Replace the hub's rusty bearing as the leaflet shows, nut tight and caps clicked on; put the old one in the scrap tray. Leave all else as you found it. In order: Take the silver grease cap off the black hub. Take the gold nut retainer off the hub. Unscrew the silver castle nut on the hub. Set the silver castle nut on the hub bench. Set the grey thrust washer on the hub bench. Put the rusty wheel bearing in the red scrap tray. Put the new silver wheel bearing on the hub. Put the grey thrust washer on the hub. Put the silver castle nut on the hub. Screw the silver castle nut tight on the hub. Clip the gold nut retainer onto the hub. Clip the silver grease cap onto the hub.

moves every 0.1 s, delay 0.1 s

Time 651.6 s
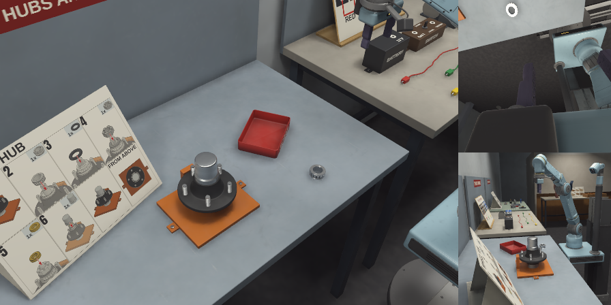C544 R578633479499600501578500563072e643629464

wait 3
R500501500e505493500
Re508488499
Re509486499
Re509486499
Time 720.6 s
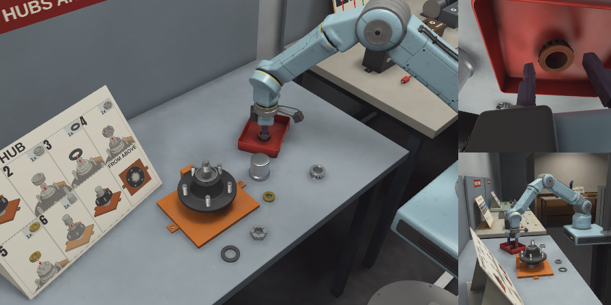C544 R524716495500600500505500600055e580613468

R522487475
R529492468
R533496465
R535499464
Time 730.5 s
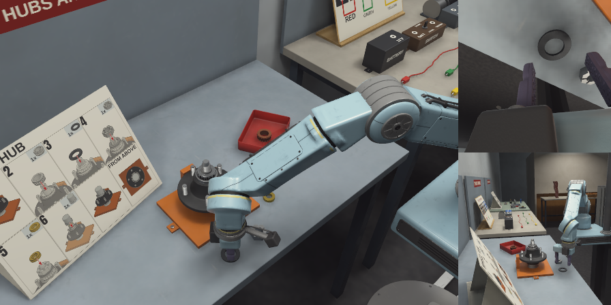C544 R499716392500600500505500600058e567624407

hold
hold
R500508500
R499515500
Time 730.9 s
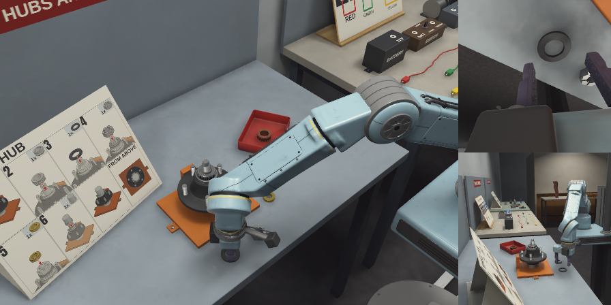C544 R498716392500600500505500600058e567624407

R499519500
R499516501
R499510503
R499504504
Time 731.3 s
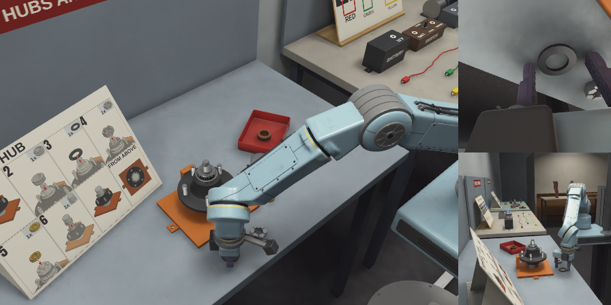C544 R498724393501600500505500600058e565629407

R500500503
hold
hold
R500500500500500500460
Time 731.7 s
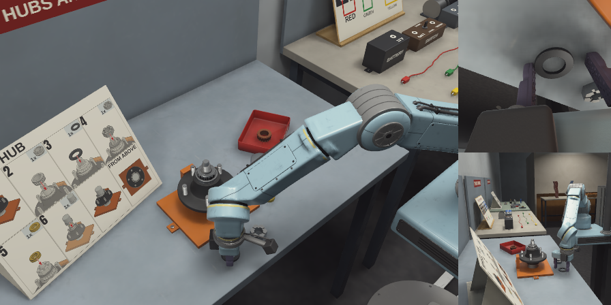C544 R498724394500600500505500600058e565629408

R500500500500500500460
R500500500500500500460
R500500500500500500460
R500500500500500500490
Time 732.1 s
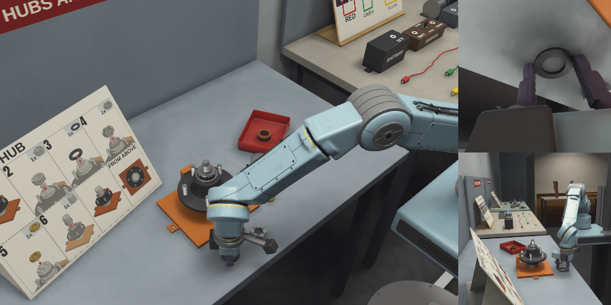C544 R498724394500600500505500600045e565629408

R500500500500500500490
R500498500500500500490
R500490500
R500480500
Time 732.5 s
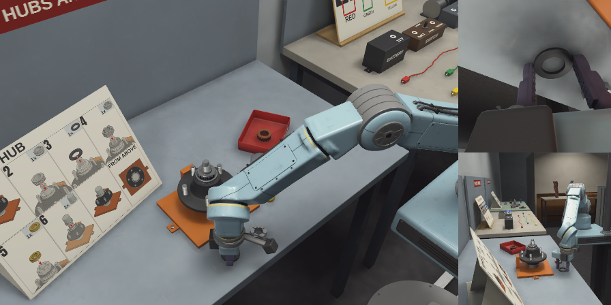C544 R498723394500600500505500600044e565629408

R499465502
R498454505
R496448511
R494448517
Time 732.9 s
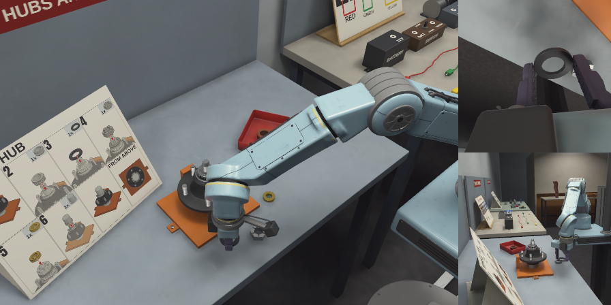C544 R498707395500600500505500600044e568621409

R491450523500500500500
R488453528
R486459534
R484465540
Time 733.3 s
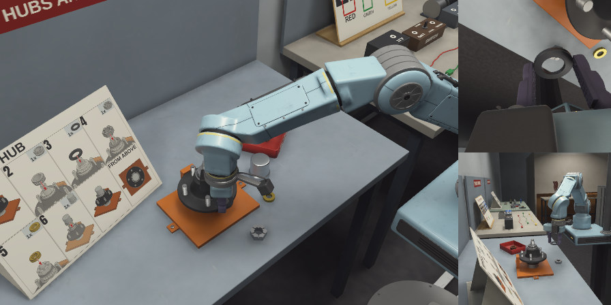C544 R493686406500600500505500600044e571614415

R483474545
R482484546
R484501539
R488515529
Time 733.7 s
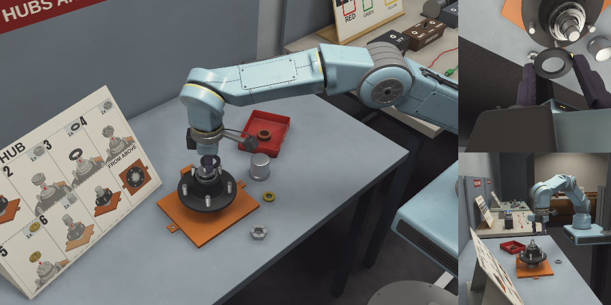C544 R486676425500600500505500600044e568618424

R494517515
R498510505
R500504500
hold
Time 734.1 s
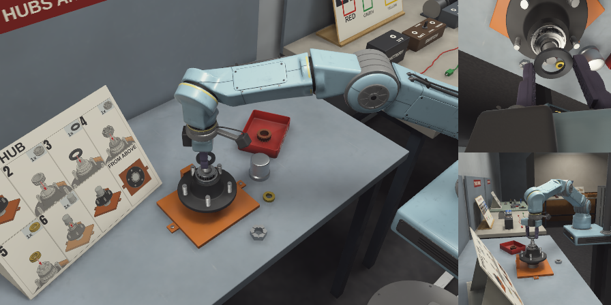C544 R484681431500600500505500600044e565624429

hold
hold
R501505499
R501512499
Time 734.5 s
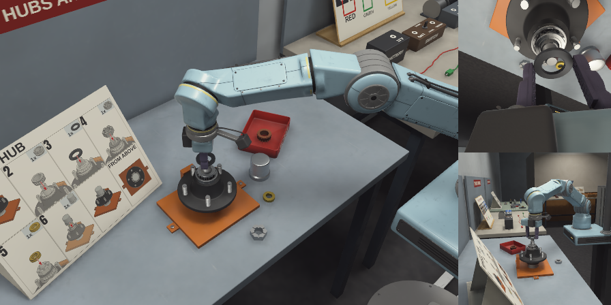C544 R484682431500600500505500600044e565624429

R500516500
R500517500
R500515500
R500511500
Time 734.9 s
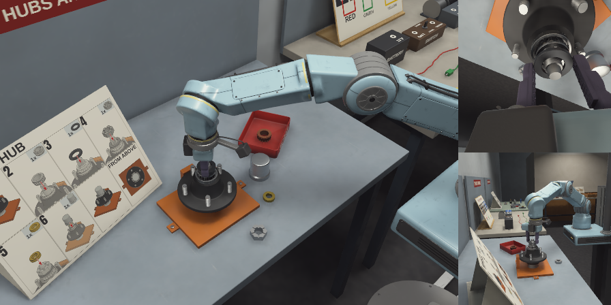C544 R484689431500600500505500600044e565625429

R500506500
hold
hold
R500501500500500500513
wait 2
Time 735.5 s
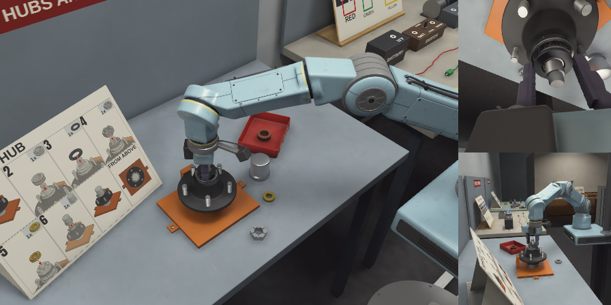C544 R484691431500600500505500600044e564626429

hold
hold
hold
R500497499
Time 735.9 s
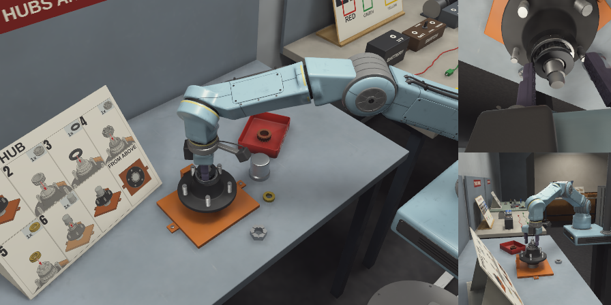C544 R484691431500600500505500600057e564626429

R500492497
R500484496
R500474498
R506474495500500500496
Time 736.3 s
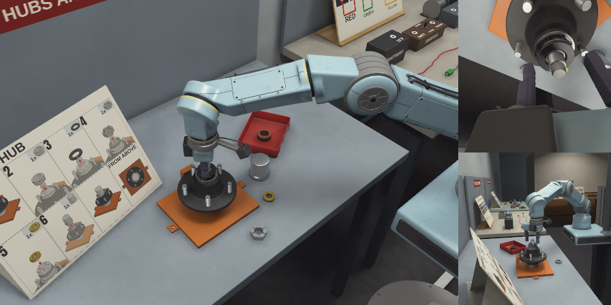C544 R484686429500600500505500600057e565625428

R519484487
R530498479
R535509476
R537519475e521469484
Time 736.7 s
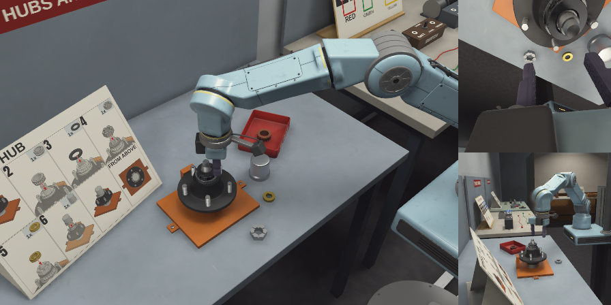C544 R493681423500600500505500600057e571612426

R537525475
R535531476
R530537479
R526543482
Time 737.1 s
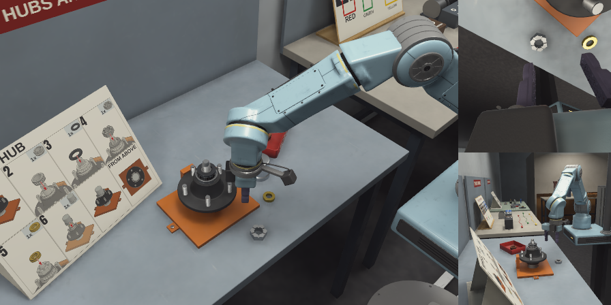C544 R509693413500600500505500600053e578602419

R519544487
R512542492
R506533496
R503521498
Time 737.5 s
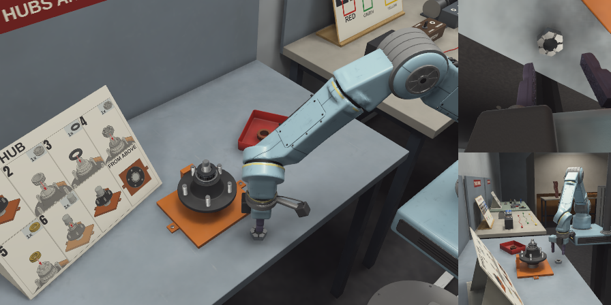C544 R516712407500600500505500600053e576606416

R501509500
hold
hold
R499507500
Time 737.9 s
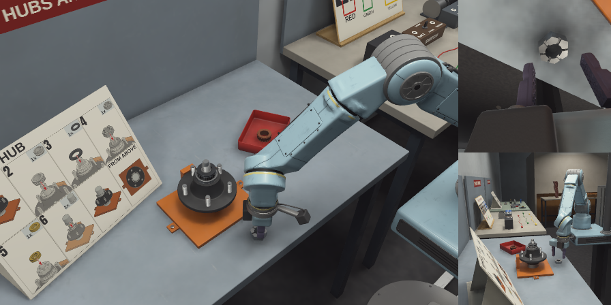C544 R516716407500600500505500600053e574608415

R498515500
R498518500
R498517501
R499510504
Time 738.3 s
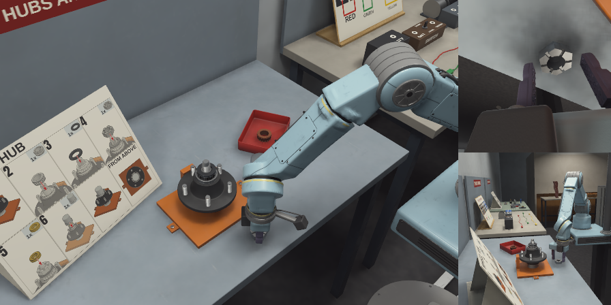C544 R515722407500600500505500600053e572612415

R500503507500500500460
R501500505500500500460
R500500502500500500460
R500500500500500500462
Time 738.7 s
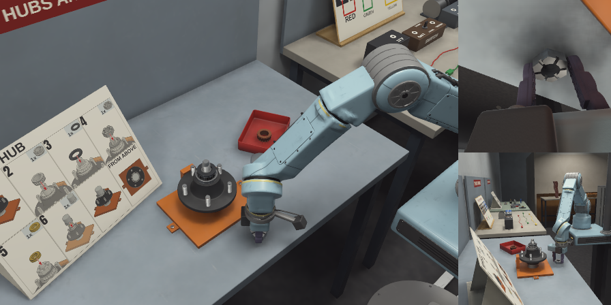C544 R515723409500600500505500600036e571614416

hold
hold
R500499500
R500491500500497500500
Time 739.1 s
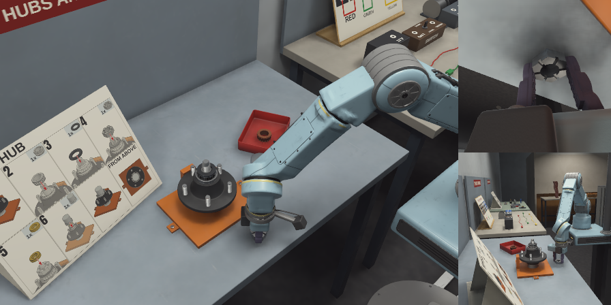C544 R515723409500600500505500600035e571614416

R501480501500490500500
R501466503500473500500
R499456507500458500500
R494453511500452500500
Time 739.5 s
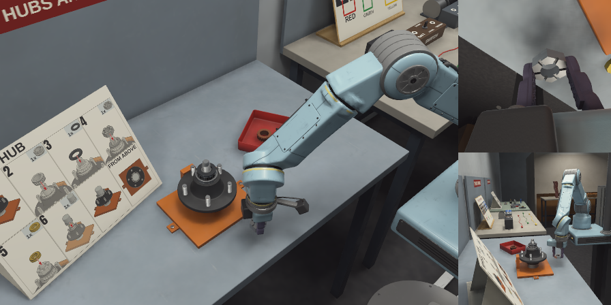C544 R516713410500600500476500597035e574608419

R490456514499452500500
R487461517499453500500
R484465520499456500500
R482467521500457500500e500502529
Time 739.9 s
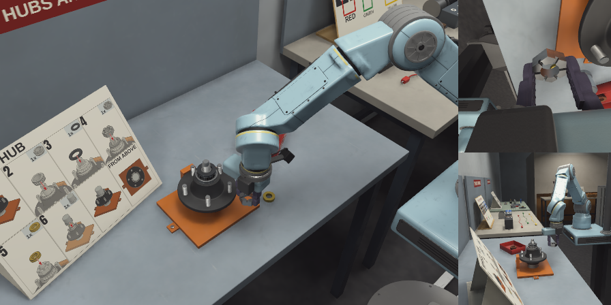C544 R511694417500600500419500558035e579601430

R479471522500458500500e496511535
R476473524499458500500e492519538
R474477525499460500500e489525534
R474481524499463501500e487527526
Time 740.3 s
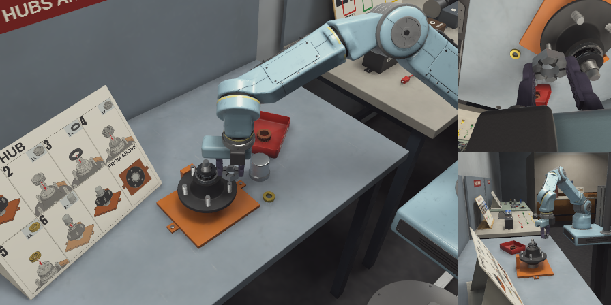C544 R502682427500600500400500499035e577605444

R474486523500465500500e485532518
R475495521500465500500e484533508
R476507520500465500500e484532500
R483512513500474500500e488524496
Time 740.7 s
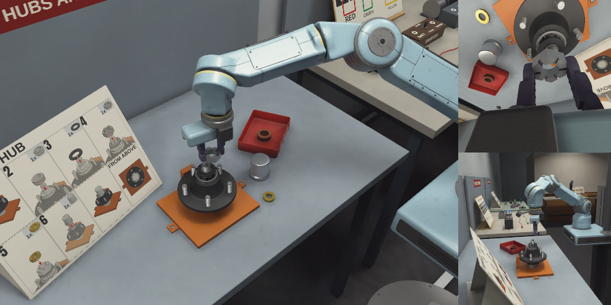C544 R491677437500600500414500448035e571618453

R492511505500488500500
R499506501
hold
hold
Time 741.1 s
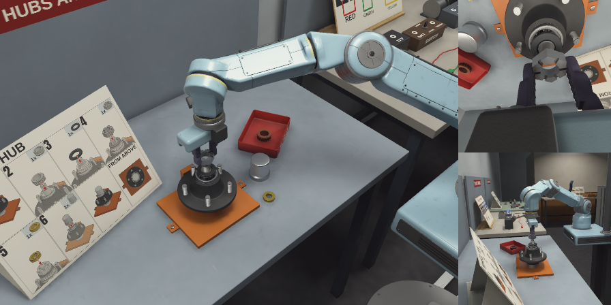C544 R488681439500600500425500434035e568625452

R499501500
R500505500
R501509499
R501512499
R500512500
